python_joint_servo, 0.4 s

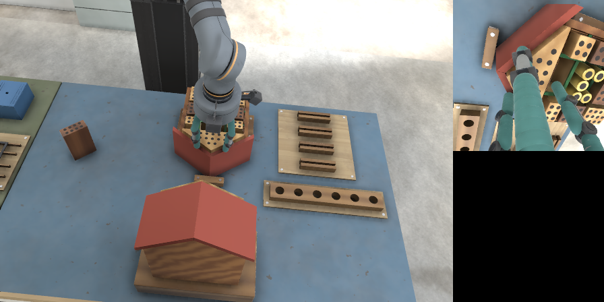R joints -6 -23 71 50 -21 78 37, 617 246 925, -12 -4 -99, -50 -86 10, 69. Torso joints 873. Base. Camera 1179 281 1666, -58 0 -81, -8 100 6
arm.servo_j([-0.110, -0.396, 1.242, 0.877, -0.362, 1.362, 0.637])
arm.gripper.move(0.069)
torso.move(0.873)
base.move(0.000, 0.000, 0.000)

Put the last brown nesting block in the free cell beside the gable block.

arm.servo_j([-0.092, -0.405, 1.189, 0.915, -0.369, 1.381, 0.627])
